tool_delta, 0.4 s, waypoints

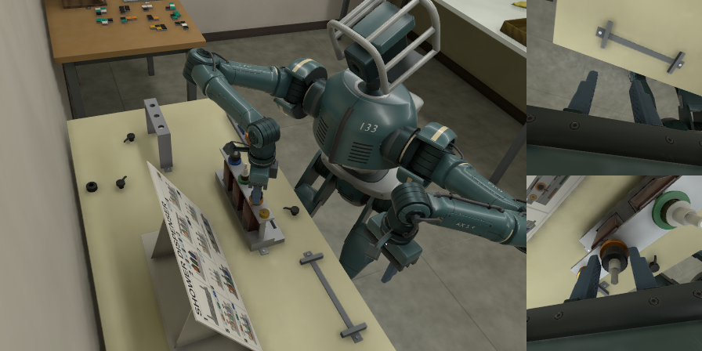R 60 839 800, 0 100 0, 7 0 100, 38. L 321 764 531, -1 100 0, -51 0 86, 44. Base. Camera 995, 6 69 72, 100 -9 0

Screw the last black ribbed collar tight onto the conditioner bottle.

R500500495500500499512 L500500500 B500500500
